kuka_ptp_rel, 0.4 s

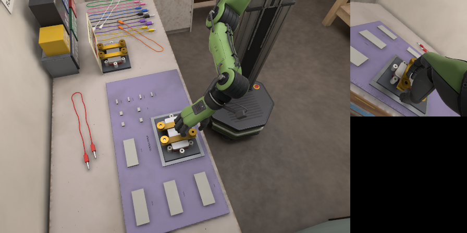R joints 21 40 71 -86 73, 485 -569 77, -1 -2 -100, 7 -100 2, 46, tips 15 16 124, 21 78 125, 4 78 125, -13 78 121. Torso joints 804. Base. Camera 789 -711 728, -49 13 -86, 25 97 1

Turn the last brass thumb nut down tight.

PTP_REL {A1 7.00, A2 -3.32, A3 -6.44, A4 2.40, A5 -1.57}
GRIP(46.3)
